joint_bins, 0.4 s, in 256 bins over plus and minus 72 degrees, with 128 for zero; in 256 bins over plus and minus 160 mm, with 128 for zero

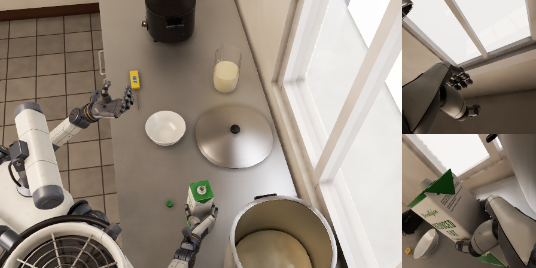R joints -38 61 4 102 -139 -16 -85, 419 -312 169, 59 76 -26, 79 -62 -2, 61, tips 17 10 125, 20 87 125, 3 87 125, -13 87 122, -28 89 109. L joints 25 18 -22 118 -48 18 -77, 438 23 559, 14 -15 98, -39 90 20, 43, tips 15 -18 125, 21 -76 125, 4 -76 125, -12 -77 122, -27 -79 109. Torso joints 756. Camera -271 -727 1764, 49 30 -82, 57 -82 4

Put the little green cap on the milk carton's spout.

128 128 128 128 128 128 128 123 128 128 127 128 128 128 128 127 129 128 128 128 128 127 128 125 121 97 122 172 82 160 116 128 128 128 128 128 128 128 128 128 128 128 128 128 128 128 129
